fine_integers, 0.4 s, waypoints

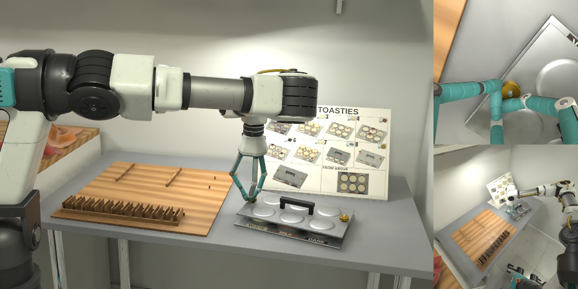R 433 -552 804, 0 1 -100, -34 -94 -1, 16, tips 0 -10 197, -19 6 187, -6 -11 193. Base. Camera -870 -398 1421, 95 -4 -32, -3 -100 1
43280,-55157,80402,-30886,5347,97,1573,0,-1027,19667,-1929,606,18690,-569,-1091,19280,0,0,0

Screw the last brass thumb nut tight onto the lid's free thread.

43253,-55669,80469,-30922,5434,66,3,0,-483,19593,1,487,19510,-246,-254,19485,4,-20,-2
